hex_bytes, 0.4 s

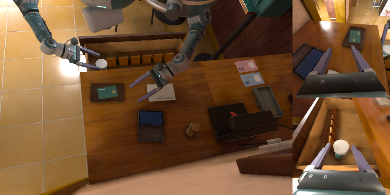R -117 820 506, 83 55 10, 13 0 -99, 70. L 75 715 302, -73 55 -40, -48 0 88, 64. Camera 1667, 15 92 36, 99 -17 0

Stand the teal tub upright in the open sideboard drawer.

A4586A4CA8008008001FE800800800800800800342
